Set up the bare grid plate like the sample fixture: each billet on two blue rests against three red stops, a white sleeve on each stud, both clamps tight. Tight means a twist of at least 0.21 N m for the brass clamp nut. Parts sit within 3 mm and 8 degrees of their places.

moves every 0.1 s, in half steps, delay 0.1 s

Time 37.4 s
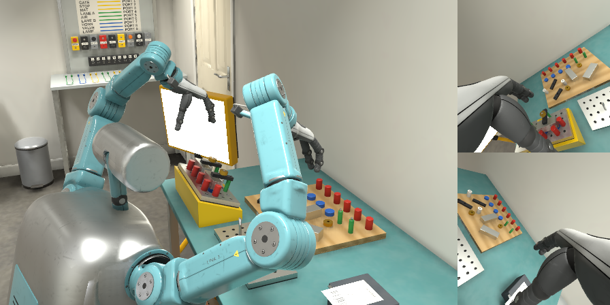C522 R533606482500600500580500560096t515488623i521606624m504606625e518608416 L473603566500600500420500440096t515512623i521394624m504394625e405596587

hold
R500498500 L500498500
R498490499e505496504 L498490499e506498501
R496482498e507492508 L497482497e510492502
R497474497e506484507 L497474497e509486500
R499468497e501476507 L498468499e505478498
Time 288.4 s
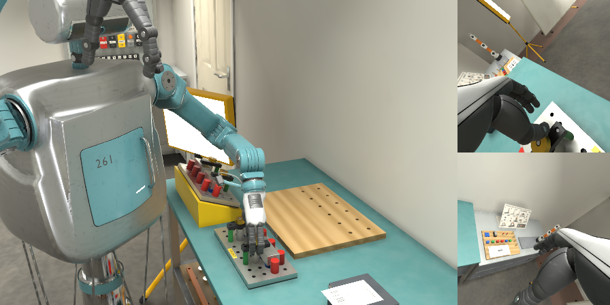C522 R462528397500600500584500445096t515488623i521606624m504606625e399536399 L512669510500600500483500599034t522475624i523426625m506426625e489621603

L526502521t495510501
L531502510t492507500
L531500499t491502500
L526500487t491497499
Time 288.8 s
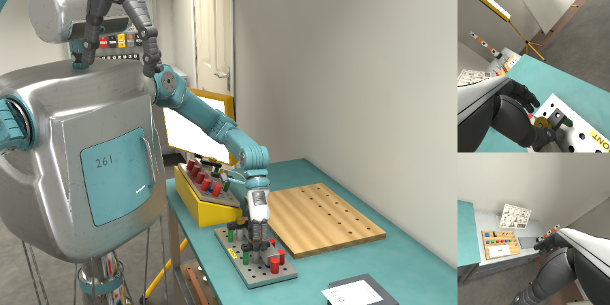C522 R462528398500600500584500445096t515488623i521606624m504606625e399536399 L516670513500600500483500598048t520489625i523426625m506426625e491620604

L519500478t493493499
L505500474t497492499
L496498474t500491500
L486500478t503493500
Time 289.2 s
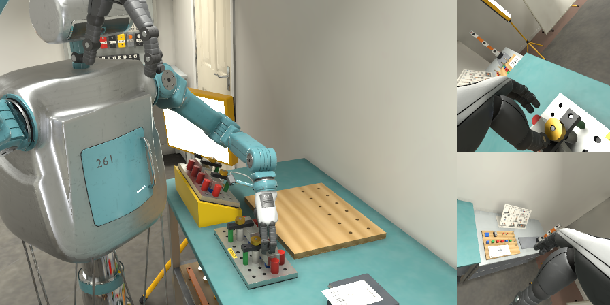C522 R463528398500600500584500445096t515488623i521606624m504606625e399536399 L519670509500600500483500599044t509485624i523426625m506426625e492622599

L477500483t505494500
L473502496t506497500
L471502506t507500501
L475502515t506503501
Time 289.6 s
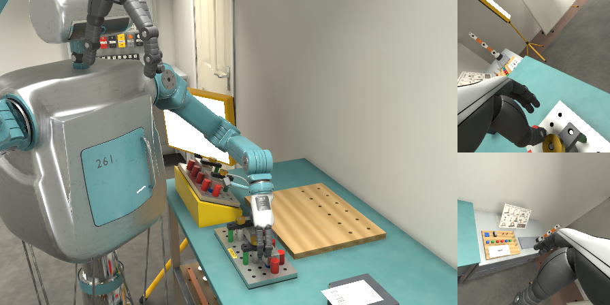C522 R463528397500600500584500445096t515488623i521606624m504606625e399536399 L515670506500600500483500599033t513474623i523426625m506426625e491624598

L483502523t504506501
L495504531t502508501
L506502531t499509501e491486524
L516502527t496510501
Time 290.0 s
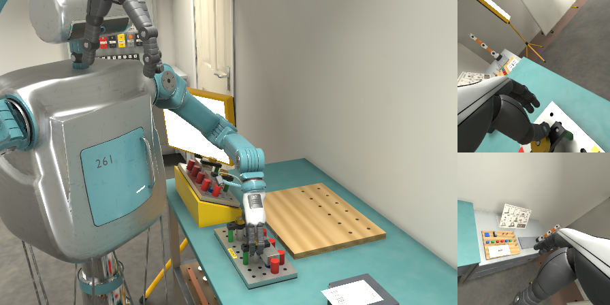C522 R462528397500600500584500445096t515488623i521606624m504606625e399536399 L512670510500600500483500599034t521475624i523426625m506426625e489622603

L523502522t494510501
L520502514t492507500
L513500506t491502500
Lt493498499
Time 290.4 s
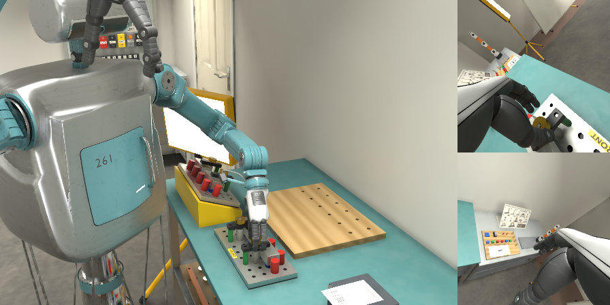C522 R463528398500600500584500445096t515488623i521606624m504606625e399536399 L515670514500600500483500598046t517487625i523426625m506426625e489620605

Lt496496499
Lt498495499
L511500496t500495500
L521500492t501494500
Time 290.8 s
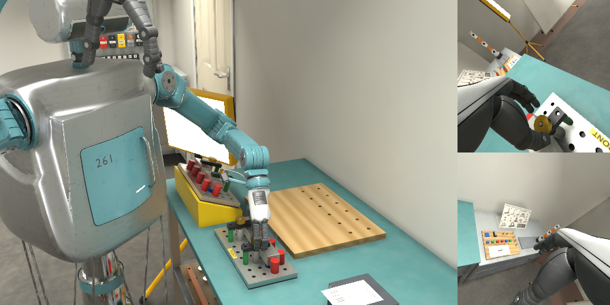C522 R462528398500600500584500445096t515488623i521606624m504606625e399536399 L515670514500600500483500599045t512486624i523426625m506426625e489620605

L523500484t501493500
L517500477t502492500
L506500472
L494500471t504494500
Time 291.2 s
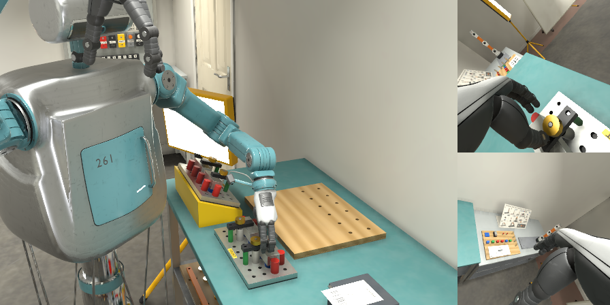C522 R463528398500600500584500445096t515488623i521606624m504606625e399536399 L520670510500600500483500599040t512481624i523426625m506426625e492622600

L485500475t504497500
L475500482
L471502496t504501500
L471502506t503503500
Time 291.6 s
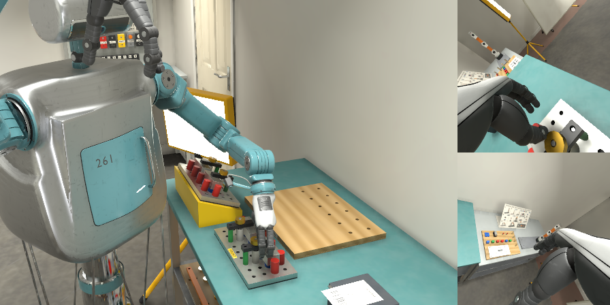C522 R463528397500600500584500445096t515488623i521606624m504606625e399536399 L516670505500600500483500599034t515475624i523426625m506426625e491624597

L477500516t502504500
L483502523t501506500
L494502528t499507501
L506502529t497507501
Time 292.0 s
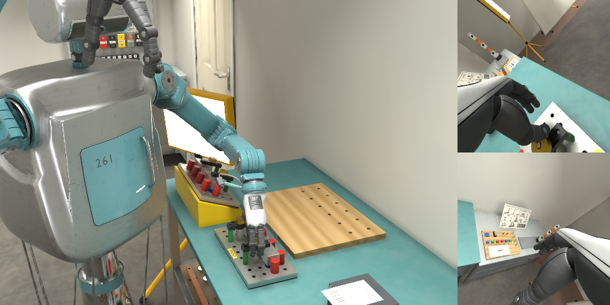C522 R462528397500600500584500445096t515488623i521606624m504606625e399536399 L511670509500600500483500599035t519476624i523426625m506426625e489622602

L519500526t496508501
L526500521t494507500
L521500512t493504500
Lt492500500
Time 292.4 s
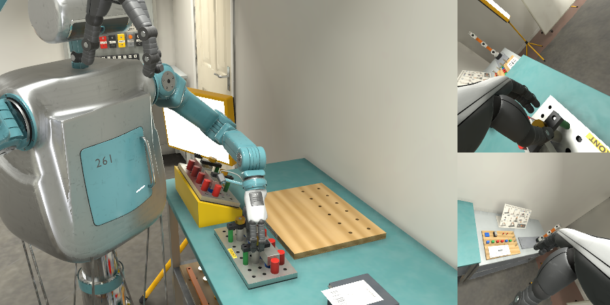C522 R462528398500600500584500445096t515488623i521606624m504606625e399536399 L514670514500600500483500598044t518485625i523426625m506426625e489619605

Lt495498500
Lt497496500
L501500503t500499500i500502500m500503500
L501500512500502500500t502498500i500505500m500505500
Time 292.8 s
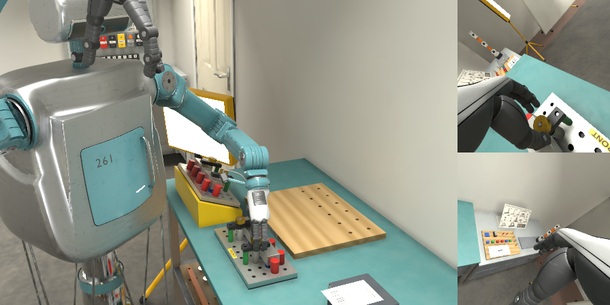C522 R462528398500600500584500445096t515488623i521606624m504606625e399536399 L515670514500600500483500599045t512486625i523426625m506426625e489619606

L500498520500504500500t503499500m500505500
L497498516500506500500i500505500m500505500
L498500505500506500500i500505500m500505500
L500500500500506500500m500505500
